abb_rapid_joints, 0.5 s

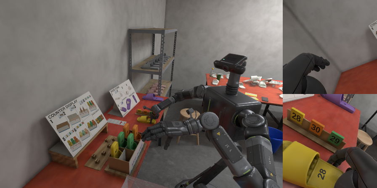R joints 12 63 -31 104 29 -105 147, 336 -509 18, 18 -9 -98, -46 -89 0, 58, tips 15 12 124, 24 85 125, 6 84 125, -10 40 63, -21 39 57. L joints 61 53 -29 122 41 -76 40, 530 254 426, 57 -6 -82, -82 9 -57, 96, tips 15 12 123, 21 -106 124, 4 -106 125, -13 -107 122, -28 -104 102. Torso joints 320. Base. Camera 693 761 867, -18 -90 -40, -98 19 2
T_ROB_R: MoveAbsJ [12.5,63.0,-31.4,104.3,29.2,-104.7,147.0], vmax, fine, tool0;
T_ROB_R: g_MoveTo 57.7;
T_ROB_R: Set_thumb [14.9,11.7,124.5];
T_ROB_R: Set_index [23.8,84.6,125.5];
T_ROB_R: Set_middle [6.5,84.2,125.4];
T_ROB_R: Set_ring [-9.5,39.9,63.2];
T_ROB_R: Set_little [-20.9,39.1,57.1];
T_ROB_L: MoveAbsJ [61.1,53.4,-28.7,121.6,41.0,-76.3,39.6], vmax, fine, tool0;
T_ROB_L: g_MoveTo 96.0;
T_ROB_L: Set_thumb [15.1,12.0,123.1];
T_ROB_L: Set_index [21.1,-105.7,124.2];
T_ROB_L: Set_middle [4.0,-106.2,125.3];
T_ROB_L: Set_ring [-12.5,-106.9,121.5];
T_ROB_L: Set_little [-28.1,-104.4,102.2];
Set_torso [319.6];
Set_base [0.0,0.0,0.0];

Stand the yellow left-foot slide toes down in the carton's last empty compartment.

T_ROB_R: MoveAbsJ [14.8,65.5,-29.6,110.1,31.6,-107.6,143.2], vmax, fine, tool0;
T_ROB_R: g_MoveTo 33.4;
T_ROB_R: Set_thumb [16.9,40.7,118.5];
T_ROB_R: Set_index [22.8,67.6,123.5];
T_ROB_R: Set_middle [5.8,68.1,122.4];
T_ROB_R: Set_ring [-9.4,39.8,58.0];
T_ROB_R: Set_little [-20.6,39.1,53.4];
